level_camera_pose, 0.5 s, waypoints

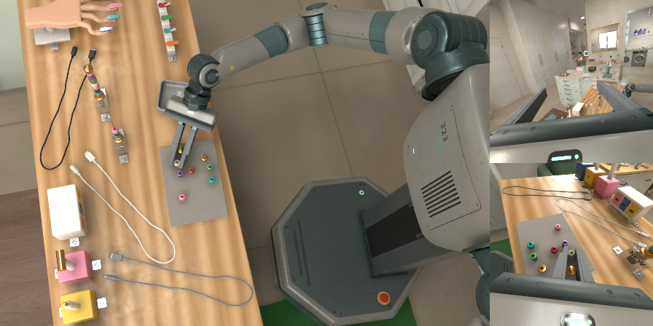R -66 1288 427, -26 67 -70, -94 0 34, 17. L -23 832 -59, -70 7 71, 72 0 70, 128. Base. Camera 2115, 8 95 31, 100 -9 0
R483822357474567430406500534017 L494708235430507571572500570128 B500500500

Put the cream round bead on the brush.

R480798358461567437415499552000
